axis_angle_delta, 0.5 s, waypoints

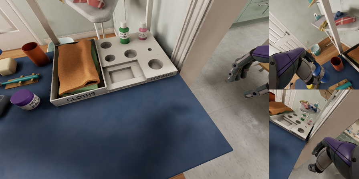R 405 -228 122, 0 0 -100, 94 35 0, 34, tips 15 22 124, 21 71 126, 4 71 125, -12 72 122. L 442 509 191, 0 0 -100, -87 -49 0, 41, tips 15 -16 124, 24 -72 125, 6 -72 125, -10 -43 56. Base. Head 8 56. Camera 197 10 356, 55 8 -83, 14 -99 0

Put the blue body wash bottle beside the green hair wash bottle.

right position: 0.0 0.0 0.0; rotation: 0.36 -0.93 0.06 0.1; thumb: 0.0 -0.1 0.0; index: 0.0 0.0 0.0; middle: 0.0 0.0 0.0; ring: 0.0 0.0 0.0
left position: 8.2 -18.0 -0.5; rotation: -0.01 -0.01 -1.00 16.6; gripper: 2.6; thumb: 0.2 -2.2 -0.4; index: -0.1 1.1 -0.3; middle: 0.0 1.2 -0.4; ring: 0.0 0.0 0.0
base: 0.0 0.0 0.0
head: 0.0 -0.1
